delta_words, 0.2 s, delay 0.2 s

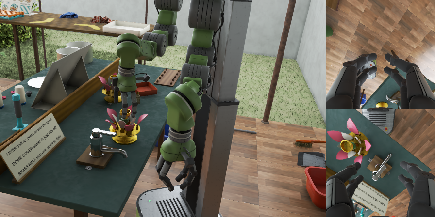R -117 550 1132, -6 99 14, 39 15 -91, 89, tips 18 -53 147, 18 53 147, -18 52 147, -18 -52 147. L 70 587 736, 0 100 0, -96 0 -29, 17, tips 18 16 146, 18 -16 146, -18 -16 147, -18 16 146. Base. Camera 796, 3 43 90, 100 -6 0

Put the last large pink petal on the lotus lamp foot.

done
